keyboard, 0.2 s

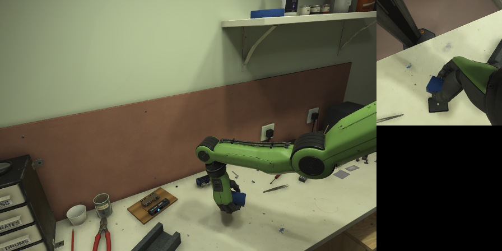R 137 559 619, 53 72 45, -21 62 -75, 34, tips 15 21 124, 21 70 126, 4 70 126, -13 70 122. Camera 652, -2 40 92, 100 6 0

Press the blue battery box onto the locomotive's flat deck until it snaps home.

> d9 f4 w1 k4 q7 l2 x15
